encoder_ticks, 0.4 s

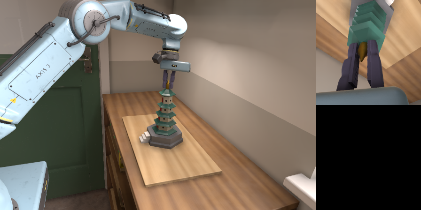R joints -23 42 2 58 -45 112 -65, 606 222 239, -14 -20 -97, -80 59 -1, 13. Torso joints 458. Camera 317 -457 464, 33 86 -39, 94 -34 6
1782,2530,2072,2703,1535,3326,1314,13,458

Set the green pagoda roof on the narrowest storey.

1783,2527,2076,2728,1551,3289,1338,0,458
